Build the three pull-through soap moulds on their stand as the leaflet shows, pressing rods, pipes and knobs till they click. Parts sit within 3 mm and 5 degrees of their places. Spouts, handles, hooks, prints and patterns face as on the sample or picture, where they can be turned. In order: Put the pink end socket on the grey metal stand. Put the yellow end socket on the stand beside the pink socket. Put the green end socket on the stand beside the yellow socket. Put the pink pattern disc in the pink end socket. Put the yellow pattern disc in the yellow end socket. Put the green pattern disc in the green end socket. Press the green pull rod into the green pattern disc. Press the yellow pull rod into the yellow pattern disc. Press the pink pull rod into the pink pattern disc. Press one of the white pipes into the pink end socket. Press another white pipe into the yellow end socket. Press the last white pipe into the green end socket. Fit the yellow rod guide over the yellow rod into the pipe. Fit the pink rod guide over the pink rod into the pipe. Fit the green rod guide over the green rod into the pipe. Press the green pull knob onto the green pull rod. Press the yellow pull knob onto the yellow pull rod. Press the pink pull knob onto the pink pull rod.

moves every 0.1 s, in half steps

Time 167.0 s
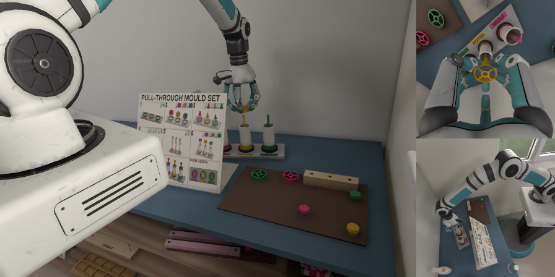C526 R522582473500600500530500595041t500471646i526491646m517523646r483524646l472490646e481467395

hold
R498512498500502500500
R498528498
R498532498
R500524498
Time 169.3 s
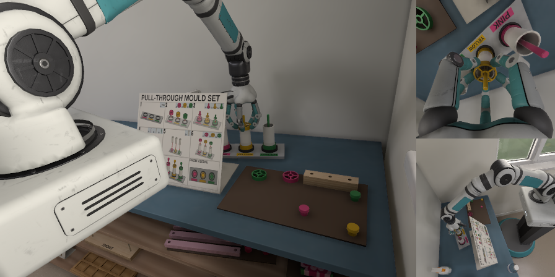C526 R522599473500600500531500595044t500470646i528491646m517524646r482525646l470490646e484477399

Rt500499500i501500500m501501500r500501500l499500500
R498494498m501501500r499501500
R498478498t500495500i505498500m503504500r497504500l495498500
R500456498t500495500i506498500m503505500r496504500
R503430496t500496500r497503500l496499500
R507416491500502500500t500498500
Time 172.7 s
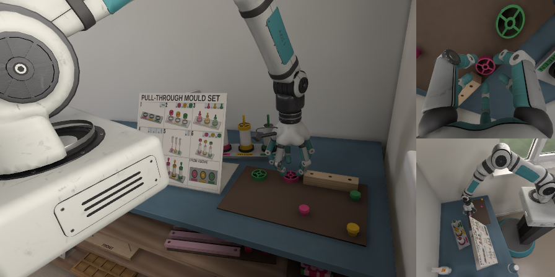C526 R549617421499600500570500571057t500464646i535489646m522530646r478529646l465489646e505472380

R502534498500500498500
R498522498
R498512498
hold
R500500498
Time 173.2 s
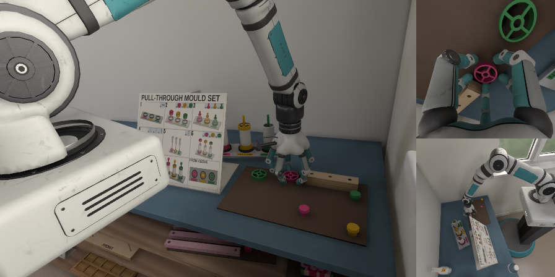C526 R549623421500600500570500571057t500464646i535489646m522530646r478529646l465489646e506476381

R500498500
hold
Rt500501500i499500500m500499500r501499500l501500500
Rt500504500i496501500m498497500r503497500l504501500
Rt500508500i493502500m495494500r505494500l508503500
Rt500504500m494492500r503497500l504501500
Rt500504500m498497500r503496500l504502500
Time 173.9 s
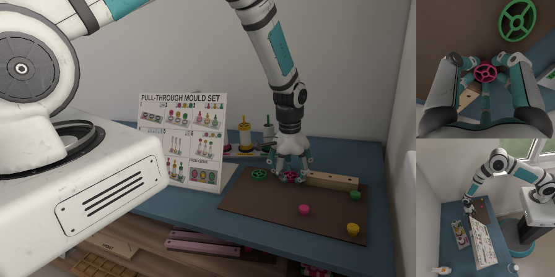C526 R549623421500600500570500571045t500470646i530490646m518525646r482525646l470490646e506476381

Rt500504500i496501500m498497500r502496500l504501500
Rt500502499i498501499m498498499r502497499l503501499
Rt500505498i493502497m495493497r504494497l507502497
Rt500508496i489504495m492490494r507490494l512504494
Rl511504495
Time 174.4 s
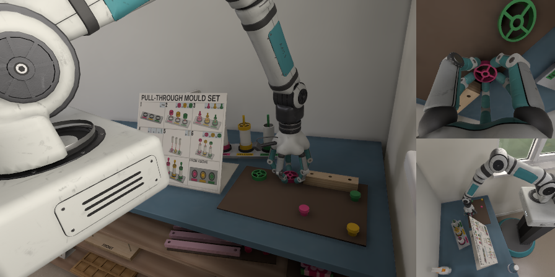C526 R549623421500600500570500571041t500471646i527491646m517523646r483524646l472491646e506476381

R500496498m493491496
R500480498i491503496r506491496
R502462502
R507444521
R510432542
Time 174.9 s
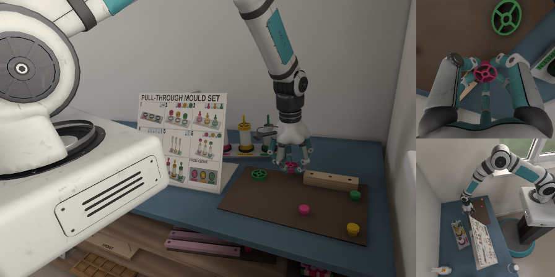C526 R550614425500600500570500571041t500471646i527491646m517523646r483524646l472491646e504472380

R510426558
R504424567
R492424570
R482422568
R472424565
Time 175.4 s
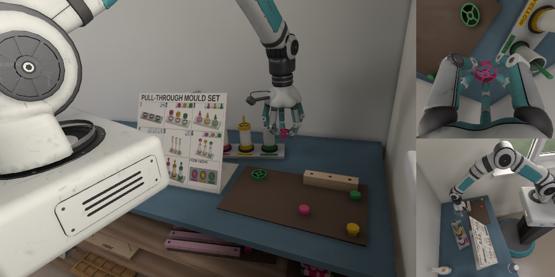C526 R548593443500600500570500571041t500471646i527491646m517523646r483524646l472491646e497466383

R463428561
R449442561
R438458566
R428468564
R421472559
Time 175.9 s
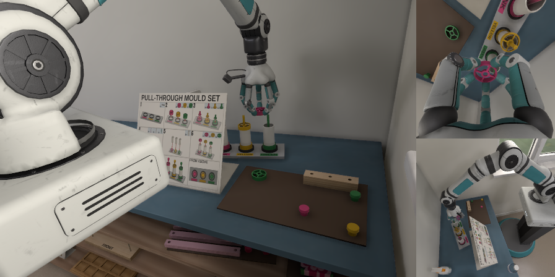C526 R532580461501600500570500571041t500471646i527491646m517523646r483524646l472491646e487462388

R418474553
R414474550
R412472546
R413476542
R422498535
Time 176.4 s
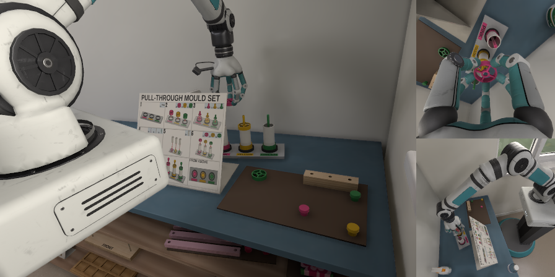C526 R509575475501600500570499571041t500471646i527491646m517523646r483524646l472491646e475460393

R435520529
R459530516
R483528506
R496522499
R498512498
